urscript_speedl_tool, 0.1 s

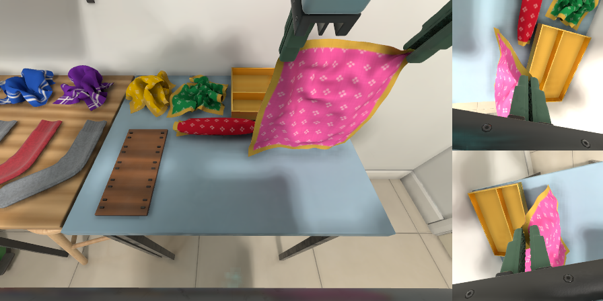R 263 128 262, 0 93 36, 0 36 -93, 8. L 84 126 258, 1 93 36, 0 -36 93, 2. Base. Head 0 54. Camera 371, 0 81 58, 100 0 0

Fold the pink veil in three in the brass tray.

speedl(in_tool([0.000, -0.065, -0.094, 0.34, 0.00, 0.00]), a=5) # right
rq_move(244) # right
speedl(in_tool([0.010, 0.013, -0.020, -0.14, -0.02, -0.01]), a=5) # left
rq_move(255) # left
set_base([0.000, 0.000, 0.00])
set_head([0.00, 0.00])
